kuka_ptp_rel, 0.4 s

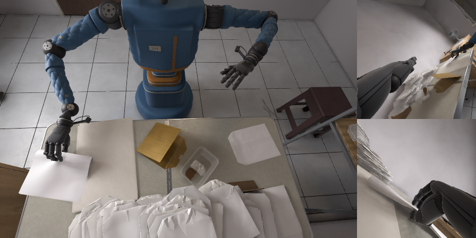R joints 70 65 -78 85 -36 -34 120, 733 -479 779, 73 -13 -67, 66 -12 75, 14, tips 17 32 123, 25 62 125, 6 63 125, -14 63 121. L joints 135 102 -116 135 -70 22 158, 487 280 951, 48 -43 -77, -56 52 -64, 27, tips 57 -103 74, 33 -141 99, 6 -153 101, -22 -144 97. Torso joints 187. Camera 952 -17 1587, -43 9 -90, 7 100 6

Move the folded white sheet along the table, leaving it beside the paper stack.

R: PTP_REL {A1 -0.05, A2 1.61, A3 0.04, A4 2.66, A5 1.21, A6 -0.88, A7 -1.09}
R: GRIP(25.5)
R: SET_thumb({thumb_x 0.0, thumb_y -3.8, thumb_z 0.0})
R: SET_index({index_x 0.6, index_y 4.1, index_z -0.1})
R: SET_middle({middle_x 0.0, middle_y 3.7, middle_z -0.1})
R: SET_ring({ring_x -0.7, ring_y 4.5, ring_z 0.0})
L: GRIP(27.5)
